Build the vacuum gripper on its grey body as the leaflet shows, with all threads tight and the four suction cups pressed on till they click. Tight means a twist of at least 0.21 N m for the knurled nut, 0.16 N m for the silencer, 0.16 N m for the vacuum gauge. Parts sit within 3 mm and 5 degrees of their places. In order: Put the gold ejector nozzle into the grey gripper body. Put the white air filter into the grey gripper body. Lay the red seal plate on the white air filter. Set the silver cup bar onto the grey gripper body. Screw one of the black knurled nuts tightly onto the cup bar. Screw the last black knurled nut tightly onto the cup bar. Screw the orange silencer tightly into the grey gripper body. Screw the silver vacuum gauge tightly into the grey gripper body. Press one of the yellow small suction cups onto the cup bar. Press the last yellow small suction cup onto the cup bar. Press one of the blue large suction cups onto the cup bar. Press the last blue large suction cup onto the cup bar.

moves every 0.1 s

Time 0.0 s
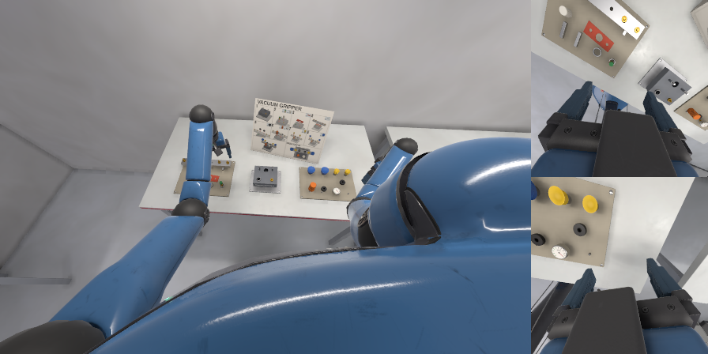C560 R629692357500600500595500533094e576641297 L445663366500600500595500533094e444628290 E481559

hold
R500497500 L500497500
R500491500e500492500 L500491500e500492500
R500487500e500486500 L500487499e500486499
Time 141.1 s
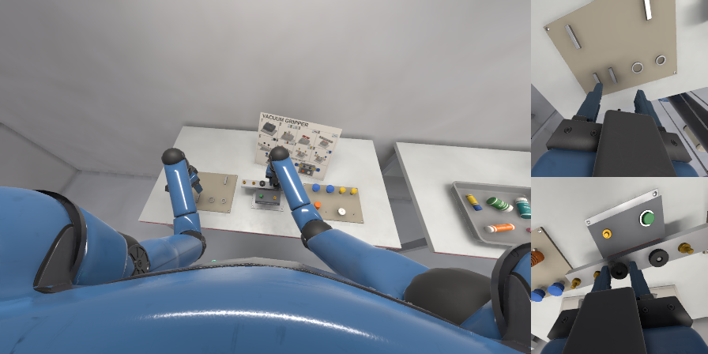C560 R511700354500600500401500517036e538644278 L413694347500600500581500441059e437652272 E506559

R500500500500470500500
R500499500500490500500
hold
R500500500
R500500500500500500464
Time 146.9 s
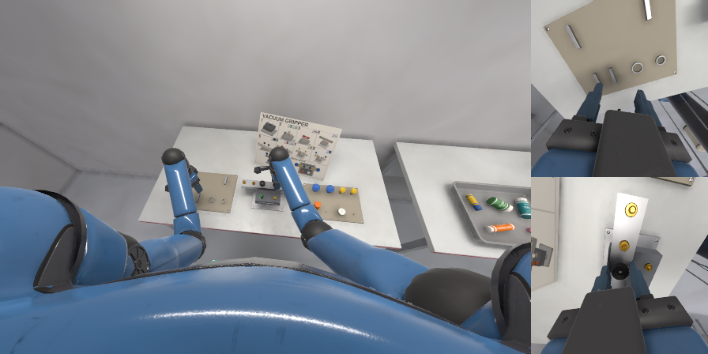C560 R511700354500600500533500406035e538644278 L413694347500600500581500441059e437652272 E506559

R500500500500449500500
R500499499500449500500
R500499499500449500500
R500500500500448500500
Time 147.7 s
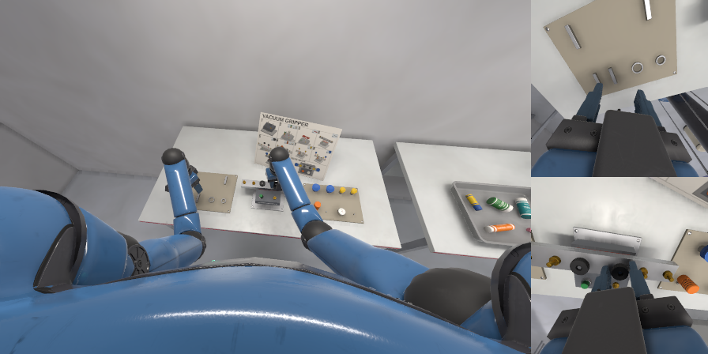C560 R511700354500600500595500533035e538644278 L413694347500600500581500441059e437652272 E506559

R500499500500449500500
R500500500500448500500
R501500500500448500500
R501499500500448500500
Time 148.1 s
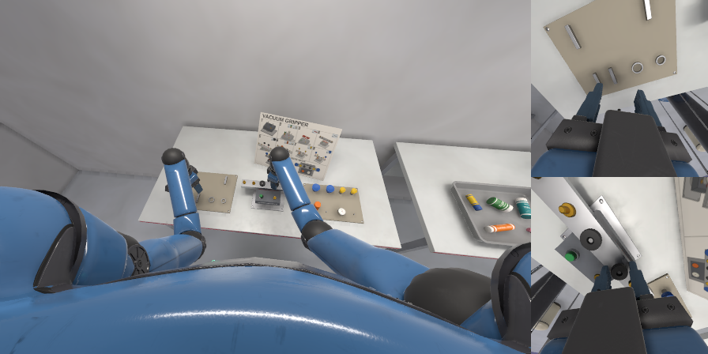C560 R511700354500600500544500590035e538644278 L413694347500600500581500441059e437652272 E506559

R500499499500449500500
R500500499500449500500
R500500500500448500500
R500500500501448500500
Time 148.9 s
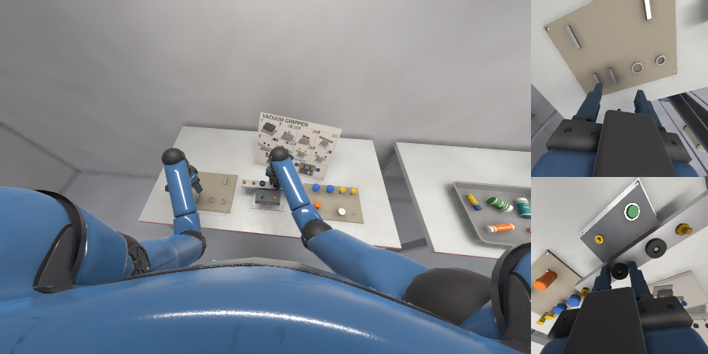C560 R511700354500600500415500553035e538644278 L413694347500600500581500441059e437652272 E506559

R500500500500448500500
R500499500500452500500
R500499500500470500500
hold
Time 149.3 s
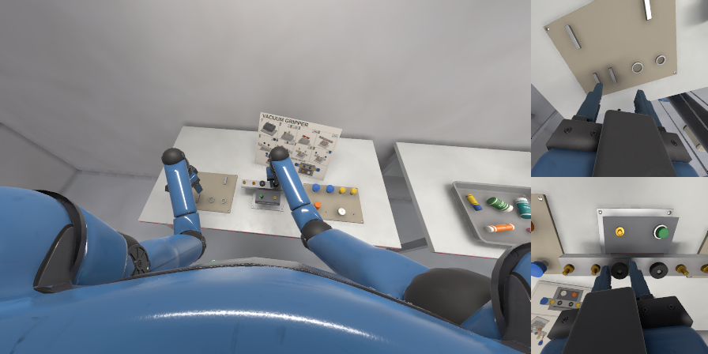C560 R511700354500600500401500490035e538644279 L413694347500600500581500441059e437652272 E506559

hold
hold
R500500500500500500465
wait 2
R500500499
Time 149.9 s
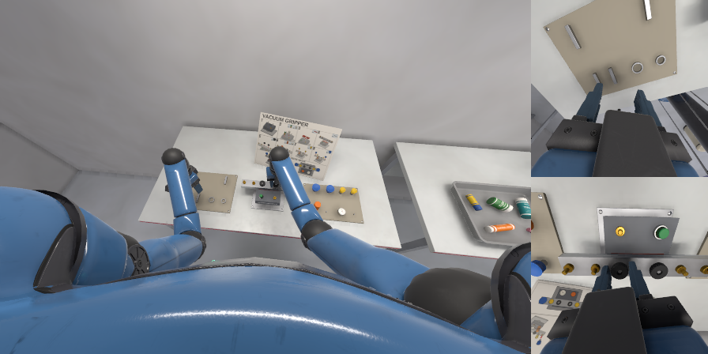C560 R511700354500600500401500490028e538644279 L413694347500600500581500441059e437652272 E506559

hold
hold
R500500499500512500500
R500500499500533500500
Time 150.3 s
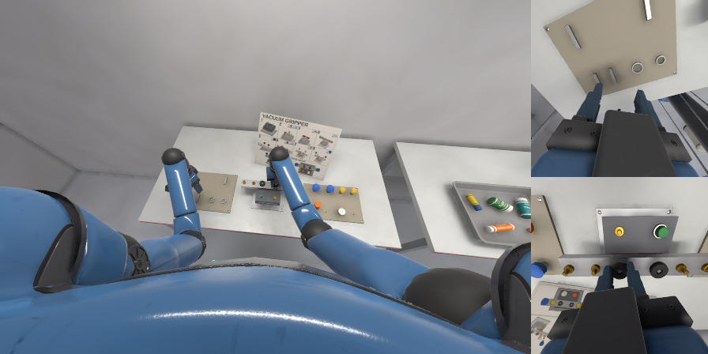C560 R511700354500600500400500497027e538644278 L413694347500600500581500441059e437652272 E506559

R500500499500546500500
R500500499500550500500
R500500499500551500500
R500500499500552500500
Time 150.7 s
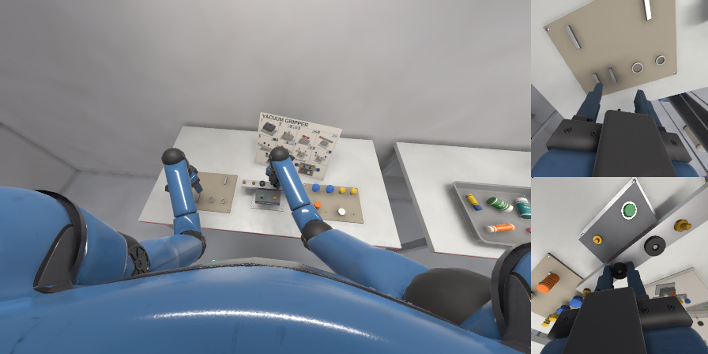C560 R511700354500600500424500565027e538644278 L413694347500600500581500441059e437652272 E506559

R499500500500552500500
R499500500500551500500
R499500500500551500500
R499500500499552500500
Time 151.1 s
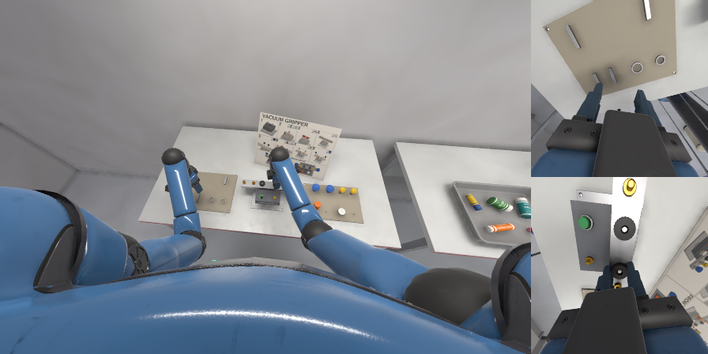C560 R511700354500600501492499600027e538644278 L413694347500600500581500441059e437652272 E506559

R499500500499552500500
R499500500500551500500
R499500501500551500500
R499500501499551500500
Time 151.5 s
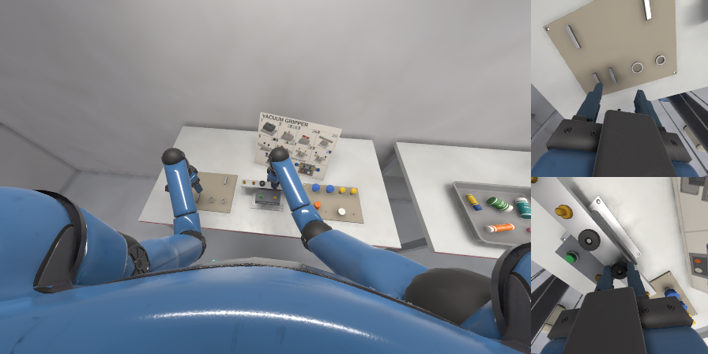C560 R511700354500600500565500576027e538645278 L413694347500600500581500441059e437652272 E506559

R499500501500552500500
R499500501500552500500
R499500501500551500500
R500500501500551500500
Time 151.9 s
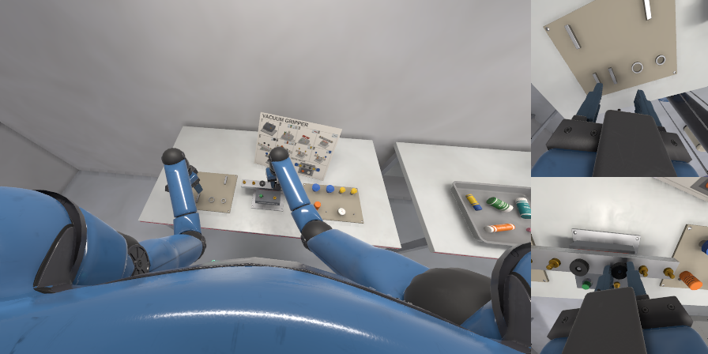C560 R511700353500600500600500509027e537644278 L413694347500600500581500441059e437652272 E506559

R500500501500552500500
R500500501500552500500
R500500501501551500500
R500500501501551500500
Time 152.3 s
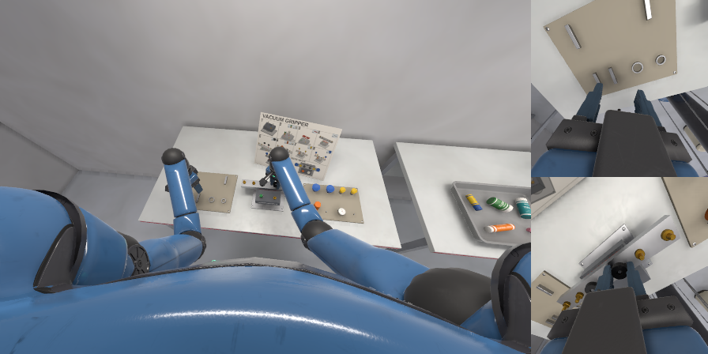C560 R511700354500600500577500436027e538644278 L413694347500600500581500441059e438652272 E506559

R501500501500552500500
R501500501500552500500
R501500501500552500500
R501500501500551500500
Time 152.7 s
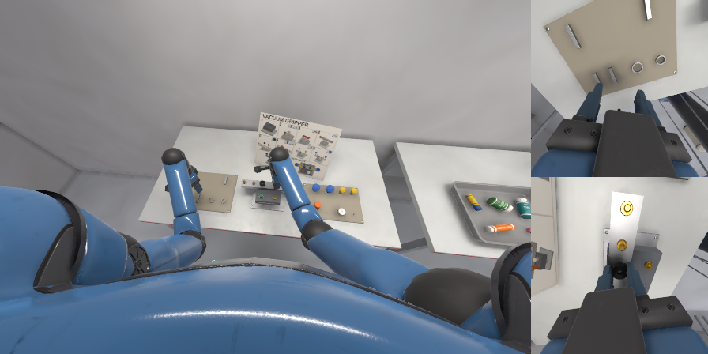C560 R511700354500600500509500400027e538644279 L413694347500600500581500441059e438652272 E506559

R501500500500551500500
R501500500500552500500
R501500500500552500500
R501500500500551500500
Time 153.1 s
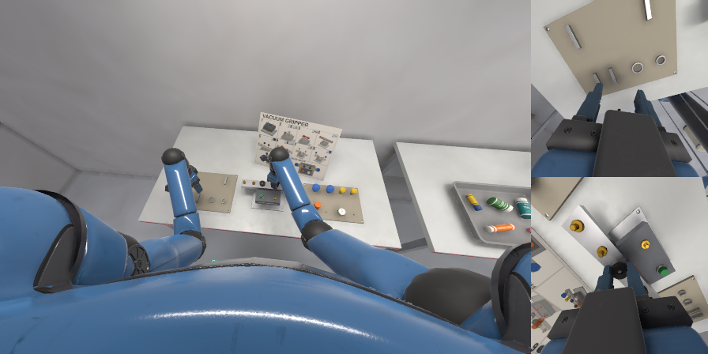C560 R511701354500600500436500423027e538644278 L413694347500600500581500441059e438652272 E506559

R501500500500539500500
R501500500500519500500
hold
hold
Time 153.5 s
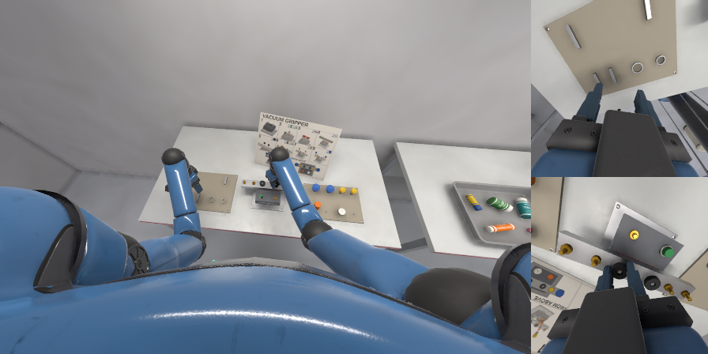C560 R511701354499600500413500451027e538644278 L413694347500600500581500441059e438652272 E506559

R501500499500500499510
R501500499500500499509
hold
hold
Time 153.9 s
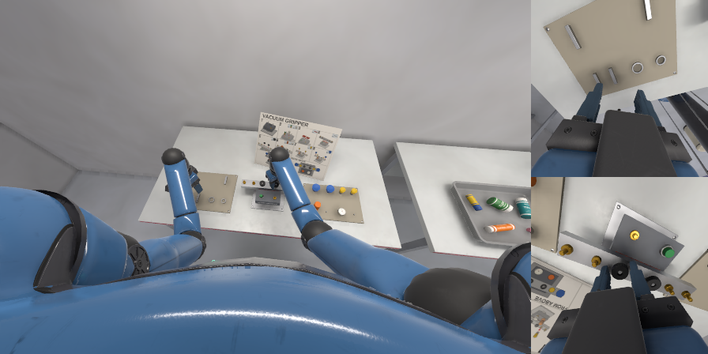C560 R511701354500600500413500451037e538644278 L413694347500600500581500441059e438652272 E506559

hold
hold
R499499500500496500500
R499499500500478500500
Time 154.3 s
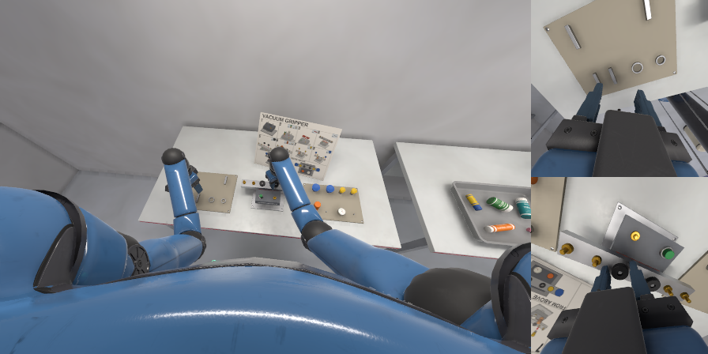C560 R511700354500600500416500445036e538644278 L413694347500600500581500441059e437652272 E506559

R500500500500459500500
R500500500500450500500
R500500500500449500500
R500499500500449500500
